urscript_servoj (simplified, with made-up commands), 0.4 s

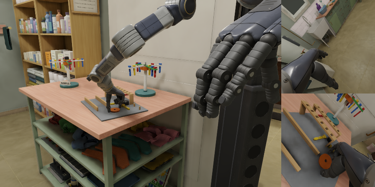R joints -21 62 117 72 -111 -59 103, 338 -418 825, 0 0 -100, -80 -59 0, 44, tips 15 7 125, 15 87 125, 7 44 74, -10 40 66, -21 39 60. L joints -59 -55 117 128 77 -93 -6, 284 406 1129, 0 0 -100, -100 0 0, 96, tips 15 12 123, 21 -106 124, 4 -106 125, -13 -107 122, -28 -104 102. Torso joints 699. Base. Camera 486 626 1215, -26 -92 -28, -96 27 0
right: servoj([-0.3628, 1.0792, 2.0483, 1.2551, -1.9440, -1.0222, 1.7927])
right: rq_move(139)
right: set_thumb([0.015, 0.007, 0.125])
right: set_index([0.015, 0.087, 0.125])
right: set_middle([0.007, 0.044, 0.074])
right: set_ring([-0.010, 0.040, 0.066])
right: set_little([-0.021, 0.039, 0.060])
left: servoj([-1.0381, -0.9598, 2.0369, 2.2262, 1.3501, -1.6268, -0.1043])
left: rq_move(0)
left: set_thumb([0.015, 0.012, 0.123])
left: set_index([0.021, -0.106, 0.124])
left: set_middle([0.004, -0.106, 0.125])
left: set_ring([-0.013, -0.107, 0.122])
left: set_little([-0.028, -0.104, 0.102])
set_torso([0.699])
set_base([0.000, 0.000, 0.0000])

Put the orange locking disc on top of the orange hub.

right: servoj([-0.3579, 1.0722, 2.0468, 1.2443, -1.9418, -1.0209, 1.7972])
right: rq_move(167)
right: set_thumb([0.015, 0.017, 0.125])
right: set_index([0.015, 0.082, 0.125])
right: set_middle([0.006, 0.044, 0.074])
right: set_little([-0.021, 0.039, 0.059])
set_base([0.000, 0.000, 0.0004])
